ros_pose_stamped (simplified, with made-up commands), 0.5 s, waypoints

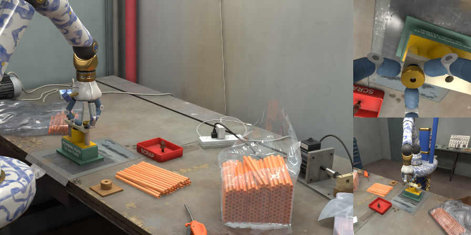R 483 151 121, 0 1 -100, 20 98 1, 31, tips 0 -23 133, 20 12 133, -21 11 133. Base. Camera -387 -1312 718, 61 72 -32, 77 -64 2
pose: {position: {x: 0.4833, y: 0.1512, z: 0.1210}, orientation: {x: 0.099, y: 0.995, z: 0.003, w: 0.000}}
gripper: {position: 0.0309}
thumb: {thumb_x: 0.0000, thumb_y: -0.0231, thumb_z: 0.1329}
index: {index_x: 0.0204, index_y: 0.0115, index_z: 0.1328}
middle: {middle_x: -0.0208, middle_y: 0.0113, middle_z: 0.1329}
base: {forward: 0.0000, left: 0.0000, turn_left: 0.000}

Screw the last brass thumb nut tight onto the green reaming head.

pose: {position: {x: 0.4834, y: 0.1511, z: 0.1215}, orientation: {x: -0.458, y: 0.889, z: 0.002, w: -0.001}}
gripper: {position: 0.0310}
thumb: {thumb_x: 0.0000, thumb_y: -0.0231, thumb_z: 0.1330}
index: {index_x: 0.0202, index_y: 0.0114, index_z: 0.1324}
middle: {middle_x: -0.0204, middle_y: 0.0110, middle_z: 0.1328}
